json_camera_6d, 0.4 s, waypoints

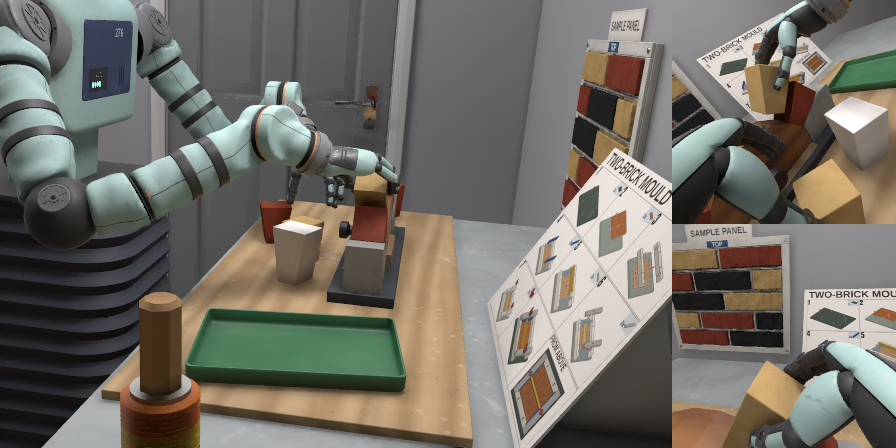R 57 -59 1075, 33 45 83, 93 -2 -35, 46, tips 12 8 105, 17 66 105, 3 67 105. L -43 -43 1197, -12 99 -7, -84 -6 55, 73, tips 13 4 105, 18 -82 106, 3 -82 105. Base. Camera 1268, 6 -96 -27
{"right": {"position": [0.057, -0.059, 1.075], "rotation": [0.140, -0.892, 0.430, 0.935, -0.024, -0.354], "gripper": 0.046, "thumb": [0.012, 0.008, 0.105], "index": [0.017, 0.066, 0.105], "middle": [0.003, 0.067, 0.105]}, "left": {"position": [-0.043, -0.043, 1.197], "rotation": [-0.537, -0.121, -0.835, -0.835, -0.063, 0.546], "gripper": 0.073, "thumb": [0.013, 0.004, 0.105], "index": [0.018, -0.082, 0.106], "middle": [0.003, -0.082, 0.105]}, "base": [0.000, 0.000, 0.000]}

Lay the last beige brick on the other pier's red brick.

{"right": {"position": [0.058, -0.042, 1.080], "rotation": [0.149, -0.900, 0.409, 0.945, 0.008, -0.326], "gripper": 0.030, "thumb": [0.014, 0.030, 0.101], "index": [0.017, 0.054, 0.103], "middle": [0.003, 0.059, 0.103]}, "left": {"position": [-0.054, -0.002, 1.198], "rotation": [-0.531, -0.123, -0.839, -0.840, -0.055, 0.540], "gripper": 0.061, "thumb": [0.013, -0.005, 0.105], "index": [0.018, -0.075, 0.106], "middle": [0.003, -0.076, 0.105]}, "base": [0.000, 0.000, 0.000]}
